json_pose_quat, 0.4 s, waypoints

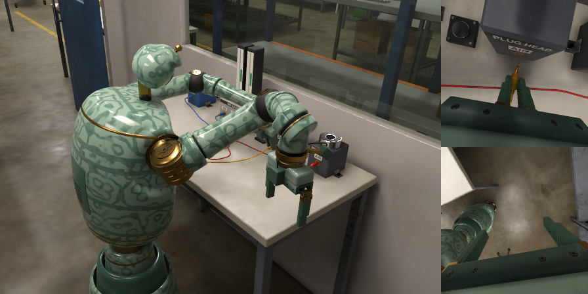R 236 -568 294, 0 0 -100, 0 -100 0, 110. L 637 31 58, 37 6 -93, 16 -99 0, 13. Base. Camera -274 -1166 875, 43 76 -49, 88 -48 2
{"right": {"position": [0.236, -0.568, 0.294], "rotation": [0.000, -1.000, 0.000, 0.001], "gripper": 0.110}, "left": {"position": [0.637, 0.031, 0.058], "rotation": [0.013, -0.978, -0.079, -0.191], "gripper": 0.013}, "base": [0.000, 0.000, 0.000]}

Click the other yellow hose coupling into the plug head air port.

{"left": {"position": [0.661, 0.040, 0.059], "rotation": [0.017, -0.979, -0.078, -0.189], "gripper": 0.000}}
